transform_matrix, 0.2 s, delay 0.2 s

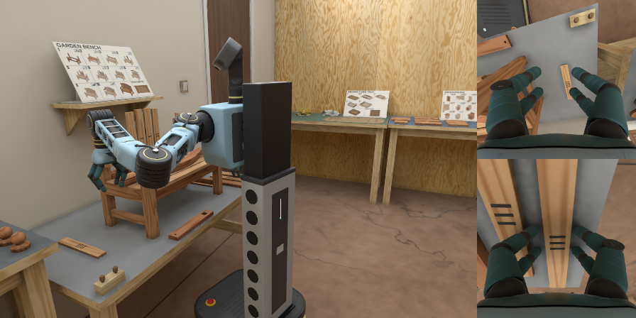R 501 -488 15, -1 0 -100, 28 -96 0, 50, tips 19 -33 131, 19 33 131, -19 33 131, -19 -33 131. L 215 469 295, 0 0 -100, 0 100 0, 43, tips 18 30 131, 19 -30 131, -19 -30 131, -19 30 131. Base. Camera -771 880 648, 66 -70 -27, -74 -68 -3
right matrix: 0.961 0.276 -0.007 0.501 0.276 -0.961 -0.003 -0.488 -0.008 0.001 -1.000 0.015; gripper: 0.050; thumb: 0.019 -0.033 0.131; index: 0.019 0.033 0.131; middle: -0.019 0.033 0.131; ring: -0.019 -0.033 0.131
left matrix: -1.000 -0.004 -0.001 0.215 -0.004 1.000 -0.001 0.469 0.001 -0.001 -1.000 0.295; gripper: 0.043; thumb: 0.018 0.030 0.131; index: 0.019 -0.030 0.131; middle: -0.019 -0.030 0.131; ring: -0.019 0.030 0.131
base: 0.000 0.000 0.000

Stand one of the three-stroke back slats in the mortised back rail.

right matrix: 0.961 0.277 -0.007 0.501 0.277 -0.961 -0.004 -0.487 -0.007 0.002 -1.000 0.014; gripper: 0.031; thumb: 0.019 -0.021 0.131; index: 0.019 0.021 0.131; middle: -0.019 0.021 0.131; ring: -0.019 -0.021 0.131
left matrix: -1.000 -0.004 0.000 0.215 -0.004 1.000 -0.001 0.469 0.000 -0.001 -1.000 0.295; gripper: 0.044; thumb: 0.018 0.029 0.131; ring: -0.019 0.029 0.131
